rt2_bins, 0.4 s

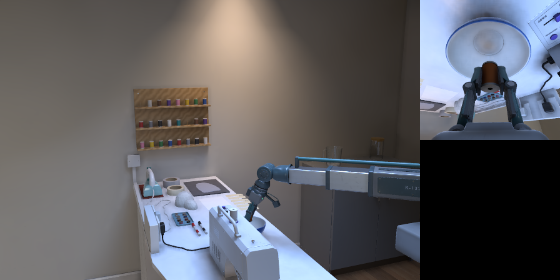R 625 552 860, 26 25 -93, -70 72 0, 26. Base. Camera -686 1123 1457, 94 -28 -17, -29 -96 -2

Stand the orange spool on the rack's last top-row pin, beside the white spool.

0 128 128 158 128 128 128 211 128 128 128
